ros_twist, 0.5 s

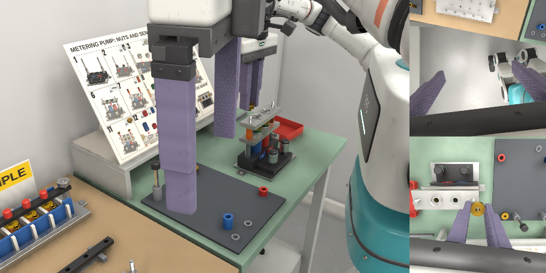R 386 -218 204, 0 1 -100, 46 89 1, 25. L 330 319 366, 0 0 -100, 0 -100 0, 128. Base. Camera 240 609 549, 27 -84 -47, -95 -31 0

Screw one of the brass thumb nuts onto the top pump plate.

right_twist: {linear: {x: -0.007, y: -0.015, z: -0.011}, angular: {x: 0.00, y: 0.01, z: 0.06}}
right_gripper: {position: 0.000}
left_twist: {linear: {x: 0.000, y: 0.000, z: 0.000}, angular: {x: 0.00, y: 0.00, z: 0.00}}
left_gripper: {position: 0.128}
cmd_vel: {linear: {x: 0.000, y: 0.000}, angular: {z: 0.000}}
